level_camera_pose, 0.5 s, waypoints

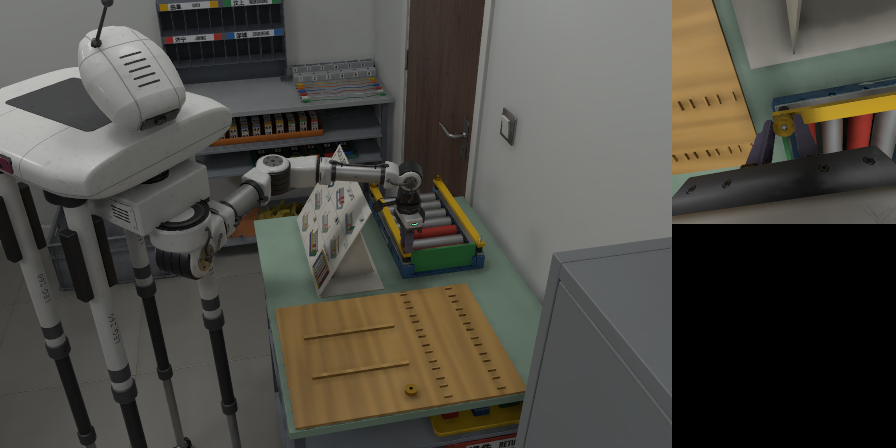R 182 1059 1532, 0 100 0, -24 0 97, 27. Base. Camera 1169, -1 54 84, 100 2 0
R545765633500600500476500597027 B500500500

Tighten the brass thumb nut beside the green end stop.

R545765633500600500458500591040
